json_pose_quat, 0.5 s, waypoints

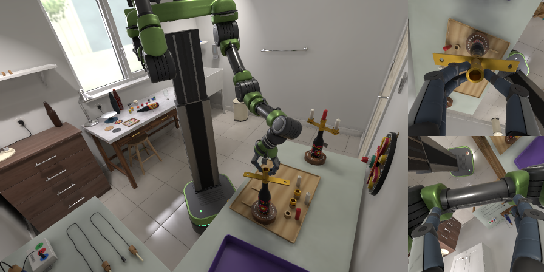R 275 -199 1628, 0 0 -100, 100 0 0, 126, tips 0 -75 146, 12 74 147, -12 74 147. L 670 136 1067, 0 4 -100, -66 -75 -3, 22, tips 0 20 144, 12 -18 146, -12 -18 146. Base. Camera 1209 -220 1662, -83 17 -53, 28 95 -13
{"right": {"position": [0.275, -0.199, 1.628], "rotation": [0.001, -0.707, -0.707, 0.001], "gripper": 0.126, "thumb": [0.000, -0.075, 0.146], "index": [0.012, 0.074, 0.147], "middle": [-0.012, 0.074, 0.147]}, "left": {"position": [0.670, 0.136, 1.067], "rotation": [0.019, -0.936, 0.351, 0.007], "gripper": 0.022, "thumb": [0.000, 0.020, 0.144], "index": [0.012, -0.018, 0.146], "middle": [-0.012, -0.018, 0.146]}, "base": [0.000, 0.000, 0.000]}

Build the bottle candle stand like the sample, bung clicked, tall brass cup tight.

{"right": {"position": [0.276, -0.199, 1.628], "rotation": [0.002, -0.707, -0.707, 0.001]}, "left": {"position": [0.671, 0.137, 1.068], "rotation": [0.019, -0.959, 0.283, 0.009], "gripper": 0.008, "thumb": [0.000, 0.019, 0.144], "index": [0.012, -0.018, 0.145]}}
